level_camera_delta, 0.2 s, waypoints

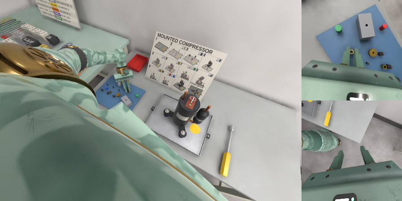R 564 351 -202, -5 95 32, 99 1 11, 52. L -152 636 462, 16 85 -51, -96 1 -29, 12. Base. Head 44 59. Camera 665, 0 86 51, 100 0 0

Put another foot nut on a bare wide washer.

R500500500 L500499500500500500488 B500500500 E499500
